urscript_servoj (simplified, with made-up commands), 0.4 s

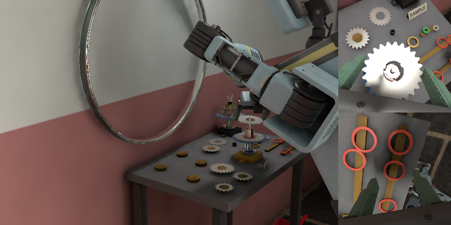R joints 120 83 -106 142 77 -79 -55, 319 -328 57, 0 1 -100, -90 -43 -1, 56. L joints 148 2 -111 120 -119 53 -92, 408 -114 163, 44 -41 -80, -71 -70 -4, 94. Torso joints 344. Base. Camera -356 1330 620, 60 -76 -26, -79 -62 -1
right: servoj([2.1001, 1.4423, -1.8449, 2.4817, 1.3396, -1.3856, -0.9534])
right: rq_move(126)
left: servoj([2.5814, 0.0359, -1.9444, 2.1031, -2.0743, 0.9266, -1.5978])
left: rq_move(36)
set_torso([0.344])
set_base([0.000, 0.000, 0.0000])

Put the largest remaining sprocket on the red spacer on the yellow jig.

right: servoj([2.1067, 1.4141, -1.9526, 2.4525, 1.2640, -1.3166, -0.9366])
left: servoj([2.5295, 0.0217, -1.9796, 2.1028, -2.1555, 0.9324, -1.5560])
left: rq_move(65)
